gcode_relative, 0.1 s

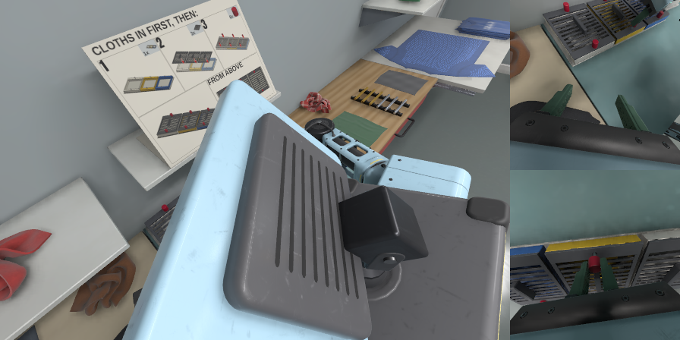R 543 -139 76, 34 -1 -94, 0 100 -1, 21. L 425 213 154, 40 -53 -75, -79 -61 1, 79. Base. Camera 130 160 821, 44 -48 -76, -80 -59 -9

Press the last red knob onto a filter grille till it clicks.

T1 G91 G1 X0.0 Y0.0 Z-0.8 A0.0 B0.0 C0.0 S10.7
